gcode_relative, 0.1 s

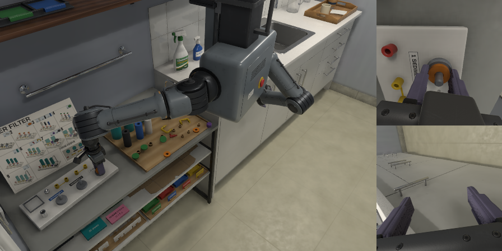R 18 -593 66, -4 -71 -70, -2 70 -71, 94. L 478 380 53, -1 0 -100, -96 28 0, 37. Base. Camera -387 925 1118, 41 -64 -65, -84 -54 0

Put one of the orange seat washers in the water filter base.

T2 G91 G1 X0.0 Y0.0 Z0.0 A0.0 B0.0 C0.0 S53.9
